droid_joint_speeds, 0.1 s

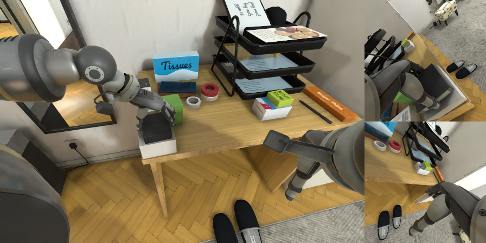R joints 124 33 -76 140 -124 109 -84, 577 -44 896, 0 0 -100, 100 0 0, 81, tips 13 -10 103, 18 89 104, 3 90 105, -11 90 102, -24 88 86. L joints 3 87 33 133 85 -51 -3, 573 277 826, -2 2 -100, -73 68 3, 77, tips 13 4 105, 18 -87 105, 3 -84 105, -10 -83 102, -23 -79 90. Torso joints 77. Camera 353 44 1155, 59 38 -71, 55 -84 0

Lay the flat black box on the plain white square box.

[0.00, 0.00, 0.00, 0.00, 0.00, 0.00, 0.00, 0.00, 0.000, 0.000, 0.000, 0.000, 0.000, 0.000, 0.000, 0.000, 0.000, 0.000, 0.000, 0.000, 0.000, 0.000, 0.000, 0.13, -0.01, 0.13, -0.01, 0.18, -0.20, -0.02, 0.00, 0.000, 0.040, -0.008, 0.000, 0.000, 0.000, 0.000, -0.028, 0.000, -0.001, -0.028, 0.000, 0.000, 0.000, 0.000, 0.000]
